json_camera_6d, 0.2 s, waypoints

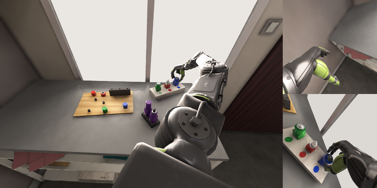R 267 -117 862, -2 74 67, -65 -52 55, 44, tips 15 18 124, 24 76 125, 7 76 125, -10 41 66, -21 39 60. L -548 210 281, 0 75 66, 89 30 -35, 96, tips 15 12 123, 21 -106 124, 4 -106 125, -13 -107 122, -28 -104 102. Base. Head -63 41. Camera 575, 0 -75 -66
{"right": {"position": [0.267, -0.117, 0.862], "rotation": [-0.756, 0.430, -0.494, -0.655, -0.521, 0.548], "gripper": 0.044, "thumb": [0.015, 0.018, 0.124], "index": [0.024, 0.076, 0.125], "middle": [0.007, 0.076, 0.125], "ring": [-0.010, 0.041, 0.066], "little": [-0.021, 0.039, 0.060]}, "left": {"position": [-0.548, 0.210, 0.281], "rotation": [0.461, -0.586, 0.667, 0.888, 0.303, -0.347], "gripper": 0.096, "thumb": [0.015, 0.012, 0.123], "index": [0.021, -0.106, 0.124], "middle": [0.004, -0.106, 0.125], "ring": [-0.013, -0.107, 0.122], "little": [-0.028, -0.104, 0.102]}, "base": [0.000, 0.000, 0.000], "head": [-1.091, 0.720]}

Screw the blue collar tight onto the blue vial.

{"right": {"position": [0.268, -0.117, 0.861], "rotation": [-0.757, 0.429, -0.492, -0.653, -0.520, 0.551], "gripper": 0.044, "thumb": [0.015, 0.018, 0.124], "index": [0.024, 0.077, 0.125], "middle": [0.007, 0.076, 0.125], "ring": [-0.010, 0.041, 0.066], "little": [-0.022, 0.040, 0.059]}, "left": {"position": [-0.548, 0.210, 0.281], "rotation": [0.461, -0.586, 0.667, 0.888, 0.303, -0.347], "gripper": 0.096, "thumb": [0.015, 0.012, 0.123], "index": [0.021, -0.106, 0.124], "middle": [0.004, -0.106, 0.125], "ring": [-0.013, -0.107, 0.122], "little": [-0.028, -0.104, 0.102]}, "base": [0.000, 0.000, 0.000], "head": [-1.090, 0.719]}
